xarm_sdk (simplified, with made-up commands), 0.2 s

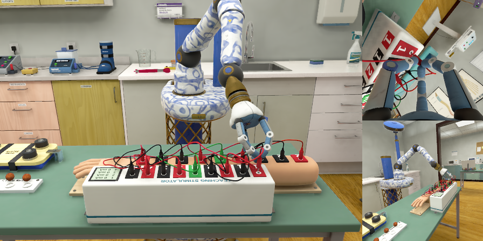R 715 164 970, 73 20 -66, 64 16 75, 7, tips 0 -19 146, 7 2 143, -8 1 141. Base. Camera 1356 -24 1297, -94 -1 -34, -1 100 -2
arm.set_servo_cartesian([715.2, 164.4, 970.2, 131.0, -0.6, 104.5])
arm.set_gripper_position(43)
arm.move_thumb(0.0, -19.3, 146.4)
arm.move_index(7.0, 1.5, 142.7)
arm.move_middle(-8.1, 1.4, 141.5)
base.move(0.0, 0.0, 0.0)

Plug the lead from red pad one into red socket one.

arm.set_servo_cartesian([714.3, 164.1, 976.1, 131.0, -0.6, 104.5])
arm.set_gripper_position(0)
arm.move_index(-3.6, -0.9, 136.5)
arm.move_middle(4.4, -1.7, 133.8)
base.move(0.0, -0.1, 0.0)
